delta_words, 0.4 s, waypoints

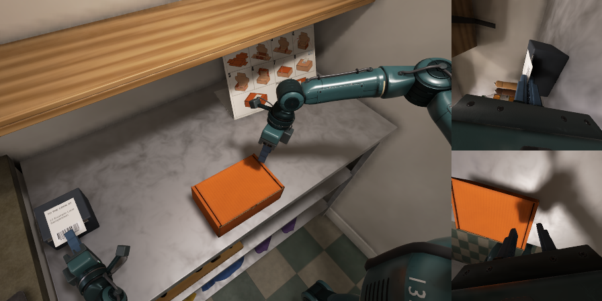R 142 616 475, -14 99 -10, 47 15 87, 40. L -368 675 239, -67 7 74, 4 100 -6, 3. Base. Camera 751, 3 79 62, 100 -4 0

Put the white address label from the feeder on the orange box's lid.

R right 0 close 1 L right 0 tipaway 0 close 3
